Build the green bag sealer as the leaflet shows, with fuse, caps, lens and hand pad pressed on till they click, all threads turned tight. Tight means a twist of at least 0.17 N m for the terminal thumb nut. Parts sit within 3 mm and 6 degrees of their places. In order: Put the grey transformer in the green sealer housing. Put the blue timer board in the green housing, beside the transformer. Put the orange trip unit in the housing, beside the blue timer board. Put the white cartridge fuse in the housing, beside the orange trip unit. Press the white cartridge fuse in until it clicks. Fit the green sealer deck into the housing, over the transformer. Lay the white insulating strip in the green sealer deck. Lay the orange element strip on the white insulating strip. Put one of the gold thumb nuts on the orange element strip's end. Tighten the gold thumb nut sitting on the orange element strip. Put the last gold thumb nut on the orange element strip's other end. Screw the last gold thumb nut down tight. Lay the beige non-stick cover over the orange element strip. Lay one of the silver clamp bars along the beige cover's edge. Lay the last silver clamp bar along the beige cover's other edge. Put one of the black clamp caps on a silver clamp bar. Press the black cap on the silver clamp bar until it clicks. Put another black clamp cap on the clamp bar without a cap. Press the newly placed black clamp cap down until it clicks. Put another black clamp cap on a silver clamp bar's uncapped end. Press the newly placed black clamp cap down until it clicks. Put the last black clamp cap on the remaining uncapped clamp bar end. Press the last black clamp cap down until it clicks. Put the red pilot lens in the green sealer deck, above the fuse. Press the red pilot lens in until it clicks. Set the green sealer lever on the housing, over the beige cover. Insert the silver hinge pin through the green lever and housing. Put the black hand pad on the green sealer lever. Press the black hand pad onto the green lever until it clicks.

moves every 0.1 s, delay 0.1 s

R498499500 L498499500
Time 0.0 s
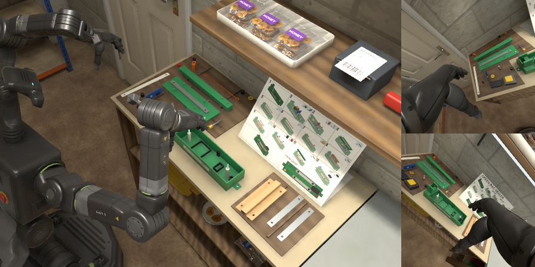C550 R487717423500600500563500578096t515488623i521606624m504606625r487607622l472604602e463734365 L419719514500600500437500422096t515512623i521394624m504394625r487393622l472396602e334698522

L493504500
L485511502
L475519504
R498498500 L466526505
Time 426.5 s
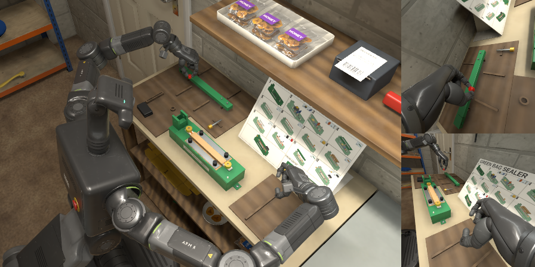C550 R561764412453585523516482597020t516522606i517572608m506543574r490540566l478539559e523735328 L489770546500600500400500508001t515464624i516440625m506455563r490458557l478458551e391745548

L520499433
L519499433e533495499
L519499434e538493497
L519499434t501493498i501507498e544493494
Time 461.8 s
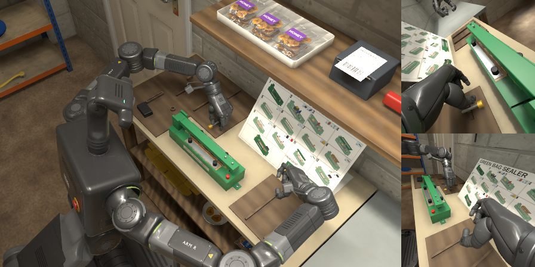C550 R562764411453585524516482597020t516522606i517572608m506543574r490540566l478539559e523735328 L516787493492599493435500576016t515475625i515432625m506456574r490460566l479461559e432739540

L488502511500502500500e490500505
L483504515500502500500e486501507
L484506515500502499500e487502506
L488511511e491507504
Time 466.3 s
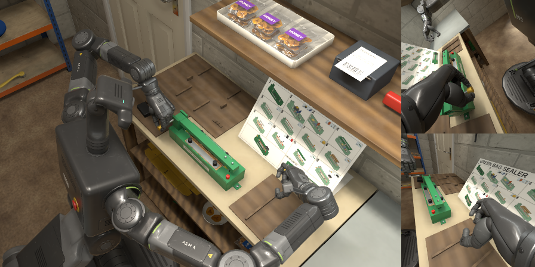C550 R561764412453585524516482597020t516522606i517572608m506543574r490540566l478539559e523735329 L462770476496600496431500573005t515469624i516442625m507455563r490457555l478458551e390731547

L503508505
L507501507
L505499505
L502499502
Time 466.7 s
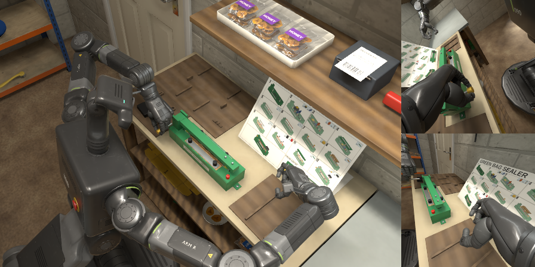C550 R562764412453585523516482597020t516522606i517572608m506543574r490540566l478539559e523735329 L462775477495600496431500572005t515469624i516442625m507455563r490457555l478458551e389733547

hold
hold
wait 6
L499498501501501499500
L498498502501503498500
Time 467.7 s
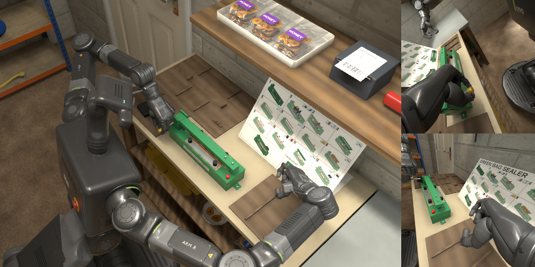C550 R562764412453585524516482597020t516522606i517572608m506543574r490540566l478539559e523735329 L462775477495600496431500572005t515469624i516442625m507455563r490457555l478458551e390733547

L497498502501503498500
L498499502500502499500
L500499502
L502499503t503482494
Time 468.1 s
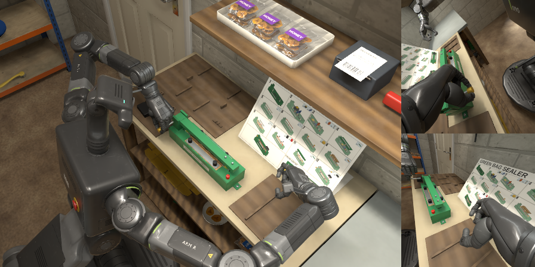C550 R562764412453585524516482597020t516522606i517572608m506543574r490540566l478539559e523735329 L462774478497600497433501574005t515469624i516442625m507455563r490457555l478458551e389733547

L502499503
L502499502
L501499501
L501499502
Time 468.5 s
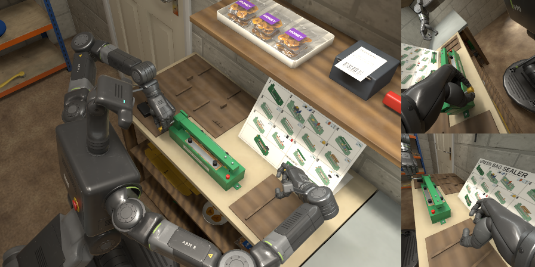C550 R562764412453585524516482597020t516522606i517572608m506543574r490540566l478539559e523735329 L463774479497600497433501575005t516468624i516441625m507455563r490457555l478458551e389733547

L501499502
L502499503
L502499503
L503499503
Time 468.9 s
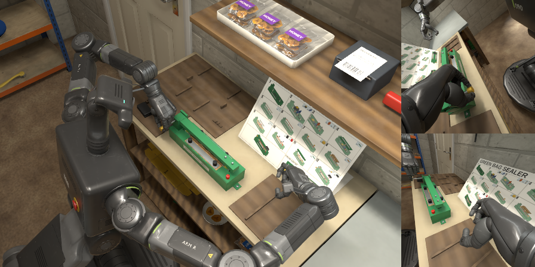C550 R562764412453585523516482597020t516522606i517572608m506543574r490540566l478539559e523735329 L464774480497600497433501575005t516468624i516441625m507455563r490457555l478458551e389734547

L503499503
L504499504
L503499504
L503499504
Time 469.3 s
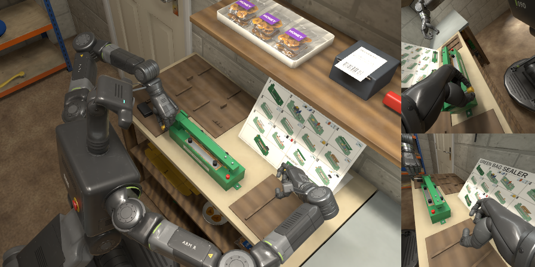C550 R562764412453585524516482597020t516522606i517572608m506543574r490540566l478539559e523735329 L466774481497600497433501575005t516468624i516441625m507455563r490457555l478458551e390734548

L503499504
L504499504
L504499504
L504499504
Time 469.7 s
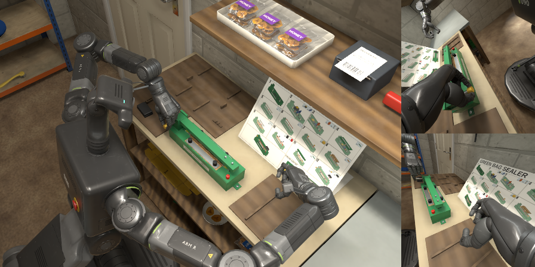C550 R562764412453585524516482597020t516522606i517572608m506543574r490540566l478539559e523735329 L468774483497600497433501575005t516468624i516441625m507455563r490457555l478458551e391734548

L503498504
L503498504
L503499504
L504499504
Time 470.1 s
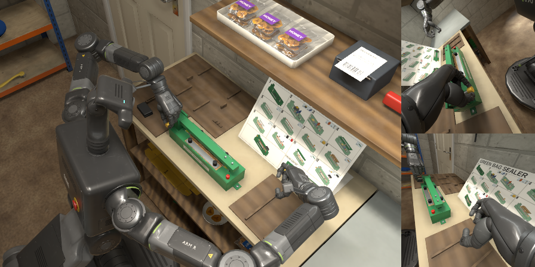C550 R562764412453585524516482597020t516522606i517572608m506543574r490540566l478539559e523735329 L469774484497600497433501575005t516468624i516441625m507455563r490457555l478458551e392734548

L503499504
L503499504
L503499504
L504499504
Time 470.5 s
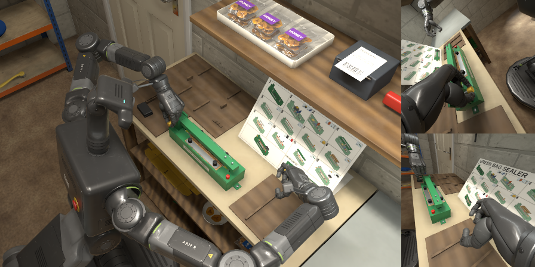C550 R562764412453585524516482597020t516522606i517572608m506543574r490540566l478539559e523735329 L471774486497600497433501575005t516468624i516441625m507455563r490457555l478458551e393734548

L503499504t502483495i503516494
L503499504e503496499
L503498504
L504499504
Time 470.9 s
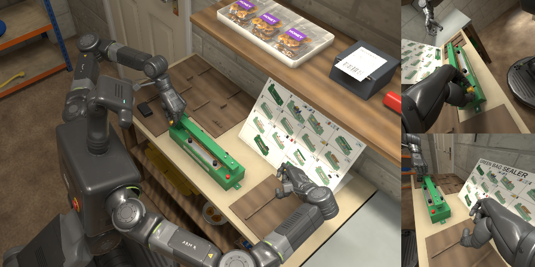C550 R562764412453585524516482597020t516522606i517572608m506543574r490540566l478539559e523735329 L473774487497600497433501575005t516468624i517441625m507455563r490457555l478458551e394734548

L504499504
L504499504
L503498503
L499499500
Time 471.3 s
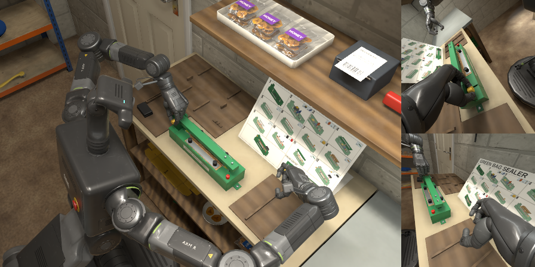C550 R562764412453585524516482597020t516522606i517572608m506543574r490540566l478539559e523735329 L475774489497600496433501575005t517468624i517441625m507455563r490457555l478458551e395733548

L498499500
hold
hold
hold
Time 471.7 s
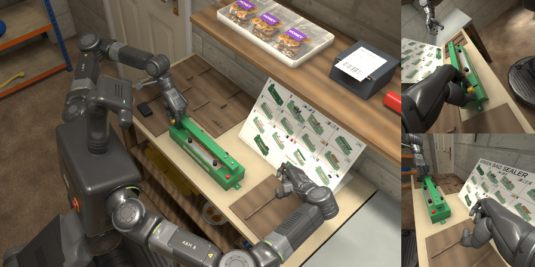C550 R562764412453585523516482597020t516522606i517572608m506543574r490540566l478539559e523735329 L475774489497600497433501575005t517468624i517441625m507455563r490457555l478458551e395734548

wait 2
Lt500488496i501512495
Lt500496499i500504499
Lt500501500i500499500
Lt500501500i500499500
Lt500502500i500499500
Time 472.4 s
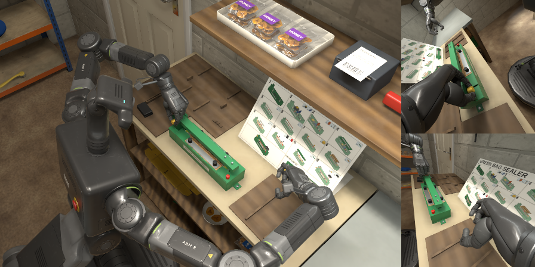C550 R562764412453585524516482597020t516522606i517572608m506543574r490540566l478539559e523735329 L475774489497600497433501575007t517469625i517439626m507455563r490457555l478458551e395734548

Lt500502500i500498500
Lt499505500i500494500m500501502r500501501l500501501
Lt498506500i499493500m500501505r500501502
Lt497505500i498493500m500502507r500502506l501502505
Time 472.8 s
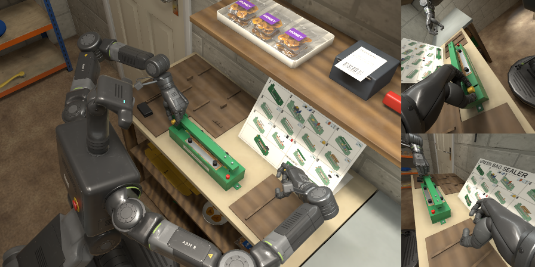C550 R562764412453585524516482597020t516522606i517572608m506543574r490540566l478539559e523735329 L475774489497600497433501575012t517473625i517436626m507456564r490457556l478459551e395734548

Lt497503500m500501507r500501504l501501504
L499498500i497497499m500500506r500501507l501502504
L499492500l500501504
L499486500t500494499i500505499r500501504l500500504
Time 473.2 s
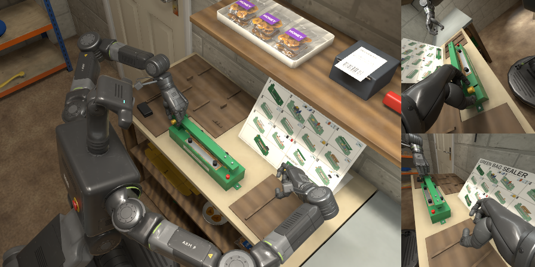C550 R562764412453585524516482597020t516522606i517572608m506543574r490540566l478539559e523735329 L475774489497600497433501575018t515477625i515429625m507457572r490459563l479461556e395734548

L499483500t501488498i502511499m500500498r500500499l500499500
L499485500t501490498i502510499m500500497r500500497l501499497
Lt500492498i501509498m500500497l501499497
L499496500t499506501i499495501m500500502r500500502l500500502
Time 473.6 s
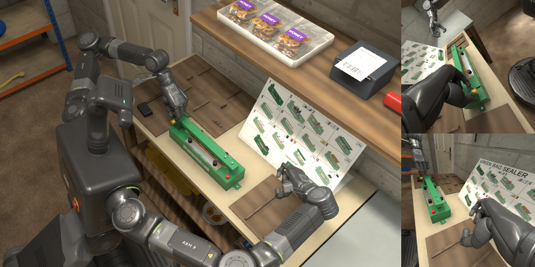C550 R562764412453585524516482597020t516522606i517572608m506543574r490540566l478539559e523735329 L475769489497600497433501575006t516468623i516437624m507457571r490459563l478460557e395732547

Lm500500502r500500502l500501503
Lr500500502
Lm499500502r500500502l500500501
Lt500502501i500498501m499500503
Lt500509502i500489502m499499510
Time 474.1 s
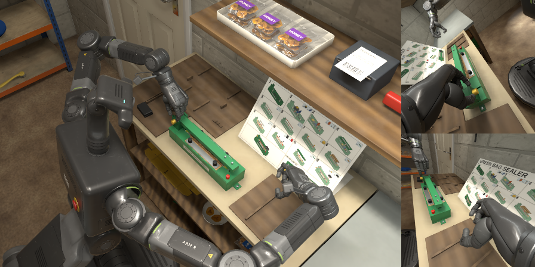C550 R562764412453585524516482597020t516522606i517572608m506543574r490540566l478539559e523735329 L475768489497600497433501575014t515474624i515433625m507457573r490460565l478461559e395732547

Lt500522502i501478502m499488533
Lt500529500i504474500m498459547
Lt500528497i505476498m500446540
Lt500519497i506483497m501456518
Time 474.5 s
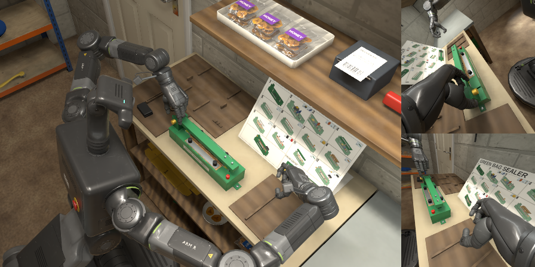C550 R562764412453585524516482597020t516522606i517572608m506543574r490540566l478539559e523735329 L475768489497600497433501575050t515494627i517411628m505445608r490460566l478461559e395732547

Li505490497m502476502
Lm501487499
hold
Li501497499m500495500
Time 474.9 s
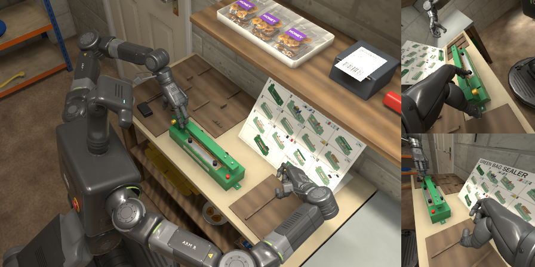C550 R562764412453585524516482597020t516522606i517572608m506543574r490540566l478539559e523735329 L475768489497600497433501575096t515512623i523397625m506399625r490460566l478461559e395732547

hold
hold
L493499502500505500500t500489502i500504500m500506500
L486499504500512500500t500484502i500510500m500511500
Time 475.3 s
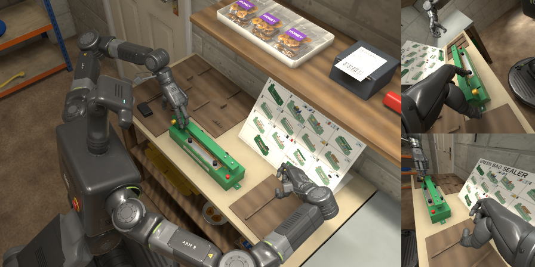C550 R562764412453585524516482597020t516522606i517572608m506543574r490540566l478539559e523735329 L475768489497600497433501575096t515512623i524396625m506394625r490460566l478461559e395732547

L475500508500521499500t500484501i500510500m500512500
L466500511500529499500t500488500i500506499m500512500
L461499515500534499500t500490500i500507499m500512500e484507500
L460499518500536499500i500511500m500512500e487504499
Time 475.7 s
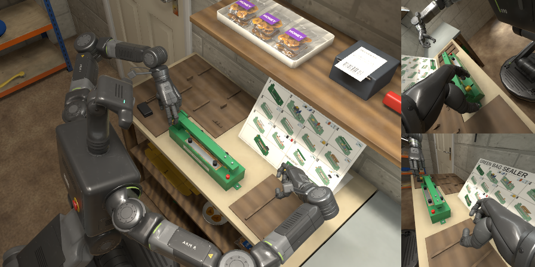C550 R562764412453585524516482597020t516522606i517572608m506543574r490540566l478539559e523735329 L466768492498600498455501589072t515494624i524408626m506407625r490460566l478461559e391735548

L462499523500537499500t500494500i500499500m501500500
L465501527500537500500t501490499i500501500m500501500r500500498l501500499
L471505530500537500500t500499500i500504500m500502500r500501500l501500501
L477511532501538500500t500502500i500503500m500505500r500500501
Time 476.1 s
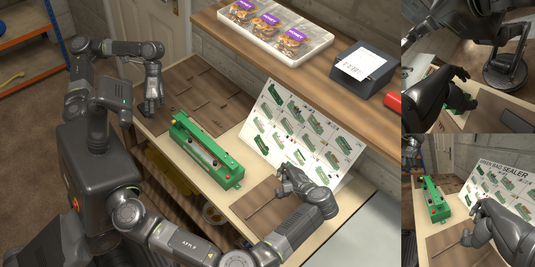C550 R562764412453585524516482597020t516522606i517572608m506543574r490540566l478539559e523735329 L451768500499600498504502600057t515485624i524412626m507414625r490460566l478461559e385737547

L482517534501538500500i500504500r500500501l500500501
L485521534501538500500e510503501
L488522532501535500500
L490522529501532499500e508497500
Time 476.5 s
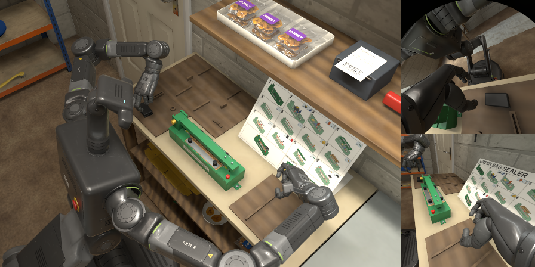C550 R562764412453585523517482597020t516522606i517572608m506543574r490540566l478539559e523735329 L444774514499600499553501585054t515487624i523418626m507419625r490460566l479461560e387740548

L492523524501526500500e506493500
L494521518501519500500e503494500
L497518510501511500500e503499500
L498514503
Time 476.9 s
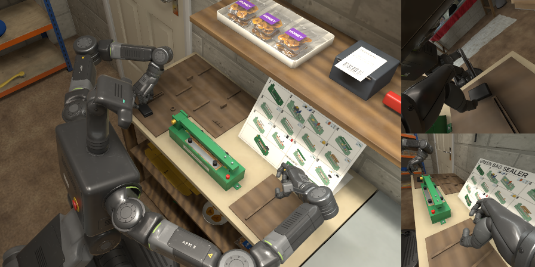C550 R562765412453585523516482597020t516522606i517572608m506543574r490540566l478539559e523735329 L441783524500600499580501560054t515487624i523418626m507419625r490460566l479461560e389738548

L499509500
L499505500
hold
hold
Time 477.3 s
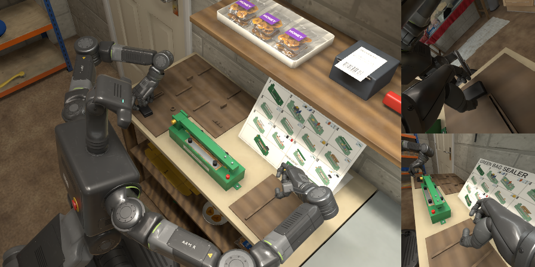C550 R561764412453585523516482597020t516522606i517572608m506543574r490540566l478539559e523735329 L440788525500600500583500556054t515487624i523418626m507419625r490460566l479461560e389739548

L499499499
hold
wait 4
L500500499
hold
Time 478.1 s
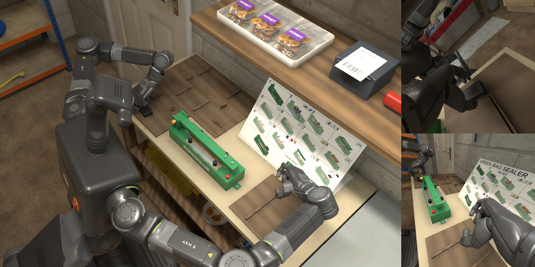C550 R562764412453585523516482597020t516522606i517572608m506543574r490540566l478539559e523735329 L440788524500600500582500557054t515487624i523418626m507419625r490460566l479461560e389739548

hold
L499499500
hold
L499502499
L498509497
L497515495
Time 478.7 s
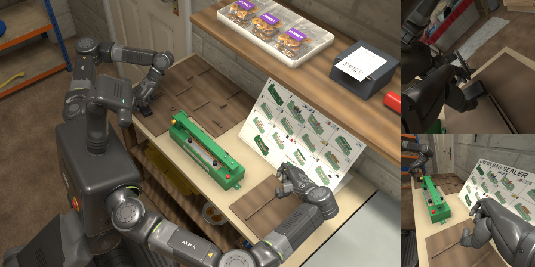C550 R562764412453585523516482597020t516522606i517572608m506543574r490540566l478539559e523735329 L441788524500600500582500557054t515487624i523418626m507419625r490460566l479461560e389739548

L497515497499500499500
L498512498
L499506500
L499503500
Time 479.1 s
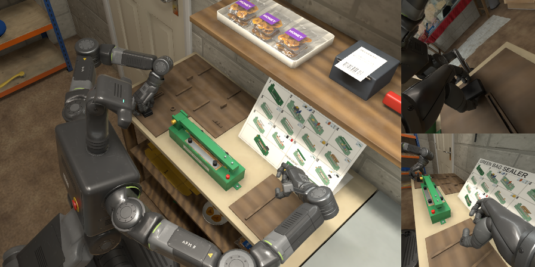C550 R562764412453585523516482597020t516522606i517572608m506543574r490540566l478539559e523735329 L440794523500600499582500557054t515487624i523418626m507419625r490460566l479461560e389741548

hold
Lt500499500i500501500m500502500
Lt500495500i500505500m500505500
hold
Lm500505500
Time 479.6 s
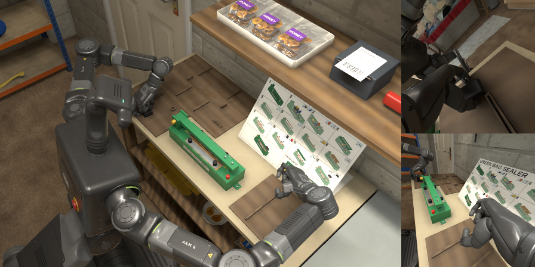C550 R562764412453585524516482597020t516522606i517572608m506543574r490540566l478539559e523735329 L440795523500600499582500557052t515487624i523418626m507420625r490460566l479461560e389741548

Lt500496500i500505500m500505500
Lt500496500i500505500m500505500
Lt500496500i500505500m500505500
Lt500495500i500506500m500505500
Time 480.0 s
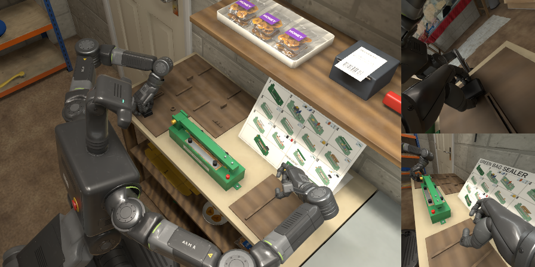C550 R562764412453585524516482597020t516522606i517572608m506543574r490540566l478539559e523735329 L440795523500600499582500557044t515484624i524421626m507426625r490460566l479461560e389741548

Li500506500m500505500
Lt500500499i500506500m500500499
Li500507500m500499500
Li500507500
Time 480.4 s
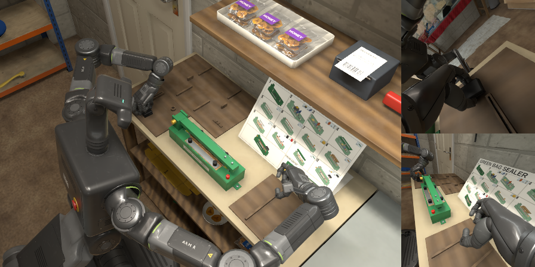C550 R562764412453585524516482597020t516522606i517572608m506543574r490540566l478539559e523735329 L440795523500600499582500557039t515482625i524426626m507430626r490460566l479461560e389741548

Li500508499
Lt500500501i500509499
Li499509499
Lt501490499i499506498m500505498r500500499l500500499
